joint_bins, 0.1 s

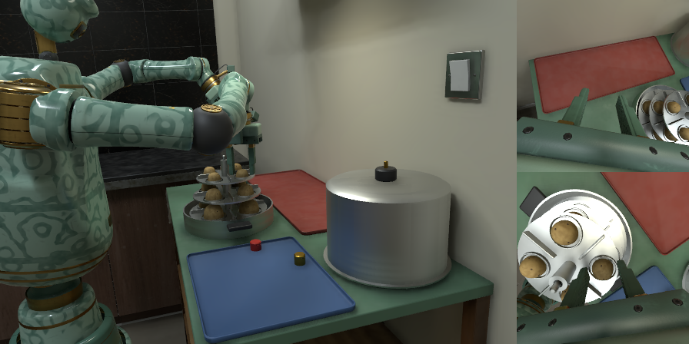R joints 88 8 -73 83 123 -129 58, 500 3 154, 0 0 -100, 87 -49 0, 45. L joints 134 66 -121 108 110 -57 28, 569 297 267, 56 -30 -77, -48 -88 -1, 44. Torso joints 297. Base. Camera 279 -996 399, 25 94 -24, 96 -27 -6

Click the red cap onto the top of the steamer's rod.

129 129 128 129 130 127 128 104 128 128 128 128 128 128 128 103 128 128 128 128
